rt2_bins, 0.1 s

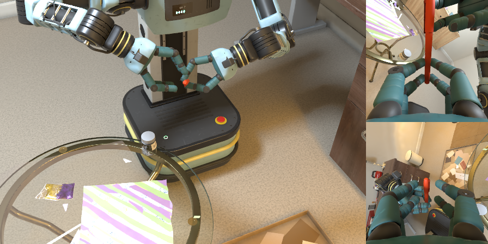R 526 -234 860, 39 71 -58, 23 -69 -69, 31, tips 19 -23 131, 19 24 131, -19 23 131, -19 -23 131. L 473 -179 792, -14 -91 -38, -67 -19 72, 3, tips 18 11 131, 19 -8 129, -19 -9 129, -19 10 131. Camera 1339 -566 1550, -66 29 -69, 40 92 0

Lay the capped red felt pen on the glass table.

0 131 130 128 134 126 130 185 128 128 128 128 128 128 128 128 128 128 128 128 129 128 130 122 138 136 255 128 128 128 128 128 128 128 128 128 128 128 128
